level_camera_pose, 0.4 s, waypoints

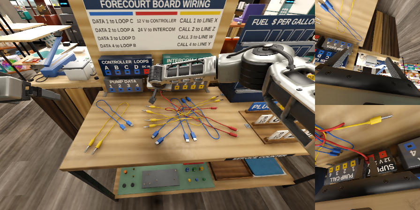R 21 364 514, 11 75 65, -99 0 16, 13. L -381 229 274, -9 77 64, -99 0 -14, 110. Base. Head -8 43. Camera 469, 0 68 73, 100 0 0
R505591378511575565401500516013 L405557319491577564401500486110 B500500500 E500500

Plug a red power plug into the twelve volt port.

R495589384497575566400500495000 E500499
